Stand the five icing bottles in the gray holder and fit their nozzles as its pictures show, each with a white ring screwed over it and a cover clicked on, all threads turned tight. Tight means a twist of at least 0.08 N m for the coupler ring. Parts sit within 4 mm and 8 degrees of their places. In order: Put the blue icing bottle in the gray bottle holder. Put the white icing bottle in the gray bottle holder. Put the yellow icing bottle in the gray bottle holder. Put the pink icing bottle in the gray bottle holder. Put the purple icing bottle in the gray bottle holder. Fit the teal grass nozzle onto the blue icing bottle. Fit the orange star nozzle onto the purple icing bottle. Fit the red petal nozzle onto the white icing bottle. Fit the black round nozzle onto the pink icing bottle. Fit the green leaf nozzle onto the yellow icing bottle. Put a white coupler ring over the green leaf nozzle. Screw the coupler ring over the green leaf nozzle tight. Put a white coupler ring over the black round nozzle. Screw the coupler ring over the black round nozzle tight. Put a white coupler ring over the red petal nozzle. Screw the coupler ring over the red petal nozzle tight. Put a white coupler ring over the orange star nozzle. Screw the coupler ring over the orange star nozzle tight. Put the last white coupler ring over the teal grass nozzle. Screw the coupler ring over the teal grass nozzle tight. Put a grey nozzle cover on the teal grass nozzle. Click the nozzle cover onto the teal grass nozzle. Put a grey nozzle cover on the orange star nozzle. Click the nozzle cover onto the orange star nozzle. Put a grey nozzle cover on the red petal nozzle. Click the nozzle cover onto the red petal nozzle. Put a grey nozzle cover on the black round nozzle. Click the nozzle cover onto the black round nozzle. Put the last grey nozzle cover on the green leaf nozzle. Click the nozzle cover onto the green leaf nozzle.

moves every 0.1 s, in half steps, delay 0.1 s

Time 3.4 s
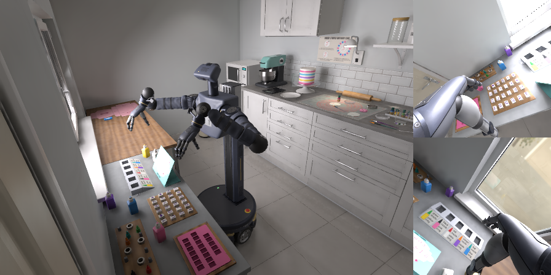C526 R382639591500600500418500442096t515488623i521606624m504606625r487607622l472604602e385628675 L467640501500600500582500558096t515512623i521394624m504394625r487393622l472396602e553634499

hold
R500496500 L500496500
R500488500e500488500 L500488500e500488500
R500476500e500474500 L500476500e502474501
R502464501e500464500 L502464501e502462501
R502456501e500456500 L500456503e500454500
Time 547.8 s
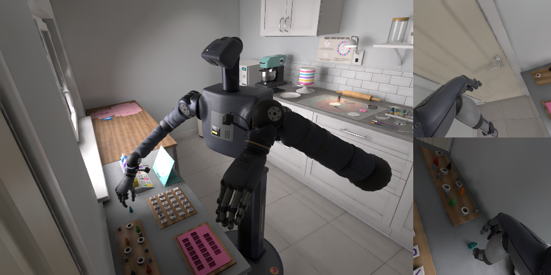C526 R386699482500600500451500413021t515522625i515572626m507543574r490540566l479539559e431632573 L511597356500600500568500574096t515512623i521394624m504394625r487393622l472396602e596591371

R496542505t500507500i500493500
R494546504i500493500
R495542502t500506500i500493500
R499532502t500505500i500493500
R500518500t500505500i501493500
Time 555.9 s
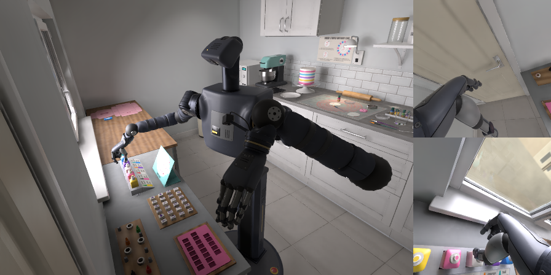C526 R358677547500600500401500488021t515522625i515572626m506544574r490540566l478539559e453625590 L511597356500600500568500574096t515512623i521394624m504394625r487393622l472396602e596591372

R533508399498472499500
R532510401498474499500
R532512401500474500500
R532512401500474500500
R532512401498474499500
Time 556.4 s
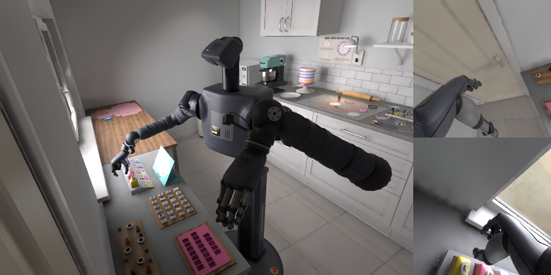C526 R367680519499600501407500463021t515522625i515572626m506544574r490540566l479539560e447627586 L511597356500600500568500574096t515512623i521394624m504394625r487393622l472396602e596591371

R533512399498474499500
R532514401498474499500e453506467
R532514401500474500500e455512463
R532516401500474500500e462524453
R532516401498472499500e469532445
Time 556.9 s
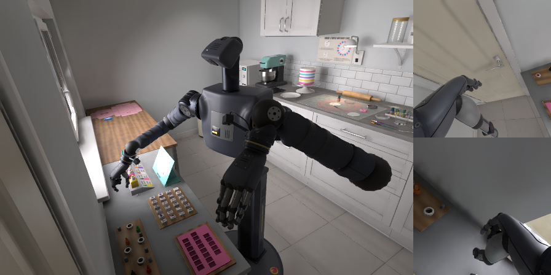C526 R376684491499600501419500441021t515522625i515572626m506544574r490540566l479539560e435630578 L511597356500600500568500574096t515512623i521394624m504394625r487393622l472396602e596591371

R532514401498472499500
R532514401498474499500
R533516399498474499500
R535516400500474500500
R534514401500474500500
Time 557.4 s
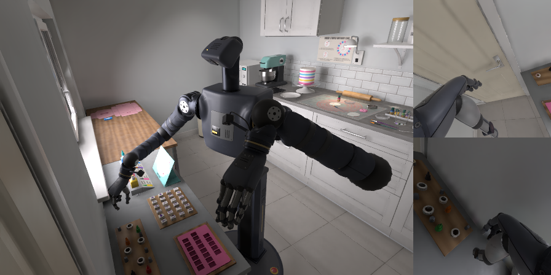C526 R385689463500600500437500422021t515522625i515572626m506544574r490540566l479539560e428640560 L511597356500600500568500574096t515512623i521394624m504394625r487393622l472396602e596591372

R532514401498474499500
R532516402498474499500
R531518409498474499500
R526522420498474499500
R517524446499480502500
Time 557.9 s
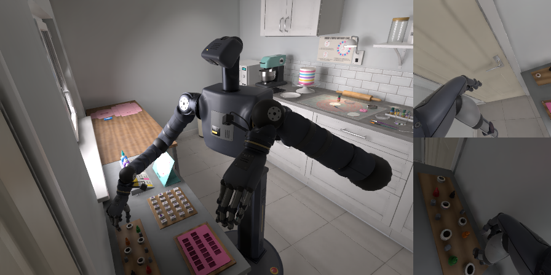C526 R394693439500600500456501410021t515522625i515572626m506544574r490540566l479539560e425648538 L511597356500600500568500574096t515512623i521394624m504394625r487393622l472396602e596591372

R510522472499486502500
R505514489498492499500
hold
R499500502500500500500
hold
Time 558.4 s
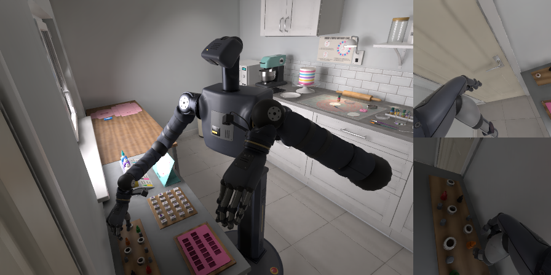C526 R396698431500600500467500405021t515522625i515572626m506544574r490540566l479539560e425649530 L511597356500600500568500574096t515512623i521394624m504394625r487393622l472396602e596591372

R500504500t500505500i500494500
R500520500t500506500i500493500
R500538500i500493500
R499546502t500505500i501493500
R499542502t500505500i501493500
R500530500i501493500
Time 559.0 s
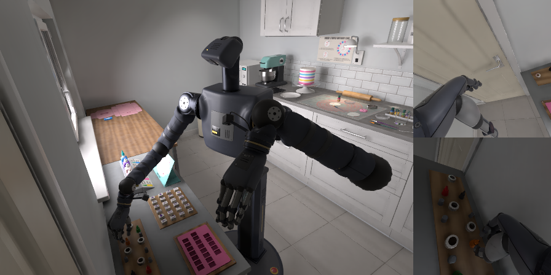C526 R396703431500600500467500405012t515527625i515566626m506544574r490540566l479539560e426650530 L511597356500600500568500574096t515512623i521394624m504394625r487393622l472396602e596591372

R500520500t500505500i501493500
R502510501t500501500
R502504501t500505499i500494498m500500499l500500499
Rt501510497i501490496m500500497r500500497l500500497
Rt502513496i502487495
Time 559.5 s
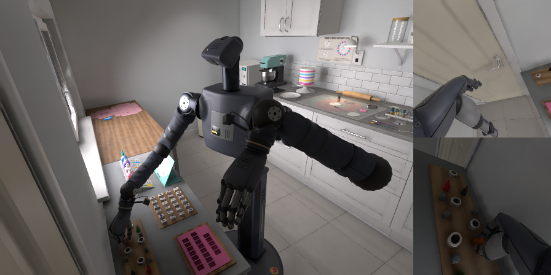C526 R396709431500600500467500405006t515530625i516559627m506544575r490540566l479539560e428651529 L511597356500600500568500574096t515512623i521394624m504394625r487393622l472396602e596591372

Ri502488495m500500497r500500497l501500497
Rm500500497r500500497l501501497
R499496502m500500497
R500490500t502511497i502488496m500500497r500500497l500500498
R500482500m500500497r500500497l500500498
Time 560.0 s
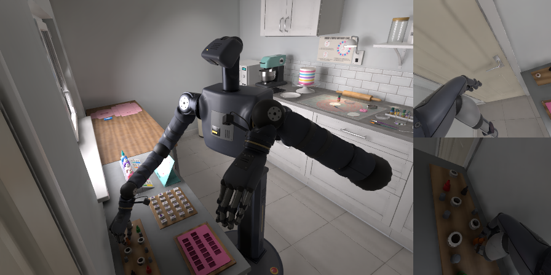C526 R396709431500600500467500405005t515532624i516558625m506544570r490540561l479540555e428651529 L511597356500600500568500574096t515512623i521394624m504394625r487393622l472396602e596591372

R500478500
R500486500m500500497r500501497l500501498
hold
hold
R499484502500508500500t500512496m500500497r499501499l500501499
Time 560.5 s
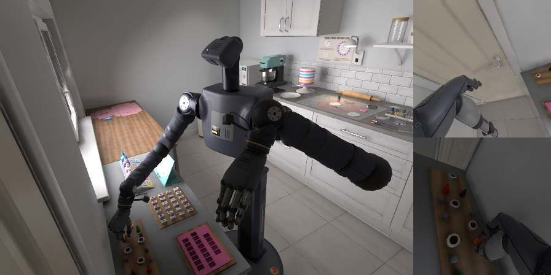C526 R396706431500600500467500406005t516531624i516558626m506544566r490541557l479541552e427651530 L511597356500600500568500574096t515512623i521394624m504394625r487393622l472396602e596591372

R497466507500518500500
R492458529500528500500
R485458555500534500500m500501499r500502499
R475466577500536500500
R471474592500536500500
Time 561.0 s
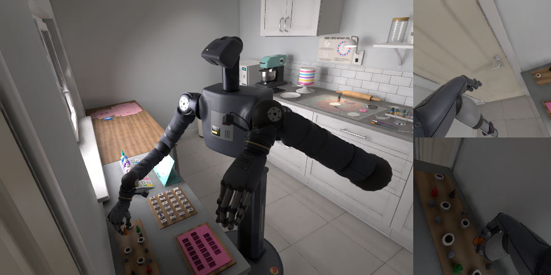C526 R394697437500600500449500414005t515532624i516558626m506545563r490542556l478542551e429651535 L511597355500600500568500574096t515512623i521394624m504394625r487393622l472396602e596591372

R470480598500536500500
R471482596500536500500
R471482596502536501500
R471482596502536501500
R471482596501536498500
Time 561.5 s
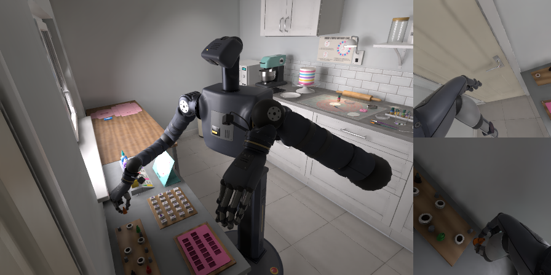C526 R386691464500600500423499437005t515532624i516558626m507546563r490543556l478542551e433647555 L511597356500600500568500574096t515512623i521394624m504394625r487393622l472396602e596591372

R471482596501536498500
R471482596502536501500
R469482596502536501500
R469482596502536501500
R471482596500536500500
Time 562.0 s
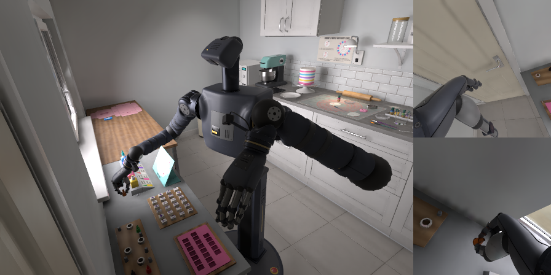C526 R379686488500600500407500464005t515532624i516558626m507546563r490543556l478542551e440641570 L511597356500600500568500574096t515512623i521394624m504394625r487393622l472396602e596591372

R471484596500536500500
R471484596503536499500
R470484598503536499500
R470486598500536500500
R471488596500536500500e520494515
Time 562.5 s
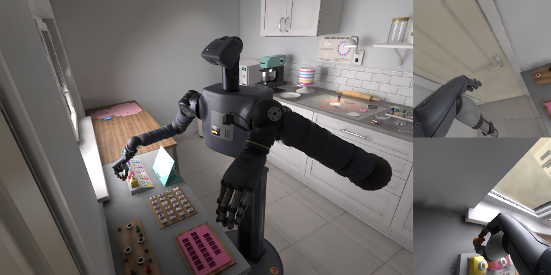C526 R370681518500600500400500501005t515532624i516558626m507546563r490543556l478542551e448638578 L511597356500600500568500574096t515512623i521394624m504394625r487393622l472396602e596591372

R471490596502536501500e512494512
R470490598502536501500e509496508
R468490598502536501500e505498504
R468492598502536501500e499498502
R471492596500536500500e496496500
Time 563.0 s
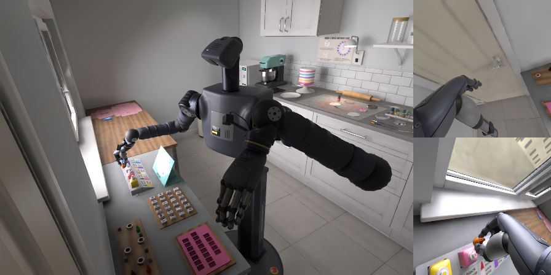C526 R361678545500600500406500535005t515532624i516558626m507546563r490543556l478542551e452637581 L511597356500600500568500574096t515512623i521394624m504394625r487393622l472396602e596591371

R471490596500536500500e489494500
R471490596502536501500
R473496591503536499500
R475502578502536501500
R483510554502528501500
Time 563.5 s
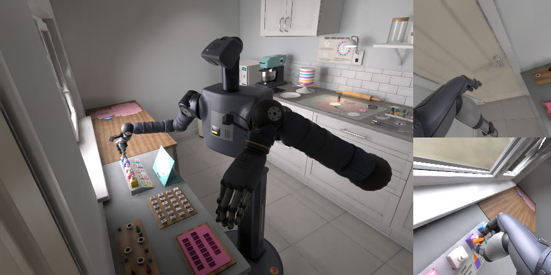C526 R354676569500600500422500563005t515532624i516558626m507546563r490543556l478542551e449636581 L511597356500600500568500574096t515512623i521394624m504394625r487393622l472396602e596591371

R491516531502520501500
R496512514502510501500
hold
R501500498500500500500
hold
